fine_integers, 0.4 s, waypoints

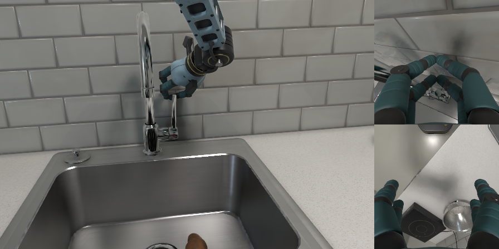R 459 14 367, 0 0 -100, 0 100 0, 112, tips 19 -66 131, 19 66 131, -19 66 131, -19 -66 131. L 473 753 165, 18 81 -56, 87 -39 -28, 0, tips 19 6 131, 19 -8 131, -19 -7 131, -19 7 131. Camera -117 206 354, 72 60 -34, 63 -78 -3
45856,1379,36747,-12,-31403,31,11170,1860,-6583,13116,1857,6567,13122,-1857,6567,13122,-1857,-6567,13122,47326,75319,16548,-20038,-10940,-8053,0,1857,601,13125,1857,-791,13124,-1857,-722,13100,-1857,722,13100

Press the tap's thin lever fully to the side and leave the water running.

45852,1371,36741,-9,-31411,14,11170,1860,-6583,13117,1857,6567,13123,-1857,6567,13123,-1857,-6567,13123,46303,73392,14874,-20055,-10935,-8065,0,1857,115,12967,1857,-107,12863,-1857,-84,12837,-1857,84,12837
